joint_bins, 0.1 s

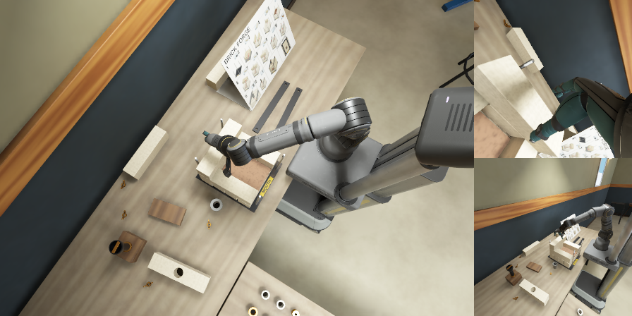R joints -69 17 -23 99 -38 54 63, 434 265 240, 1 -26 -97, 100 -1 2, 81, tips 13 -8 104, 18 87 105, 4 86 105. Torso joints 580. Base. Camera 208 520 1243, 14 -23 -96, -86 -51 0

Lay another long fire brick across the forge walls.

137 127 126 115 132 139 106 255 128 128 128 128 128 128 128 128 128 128 128 128 128
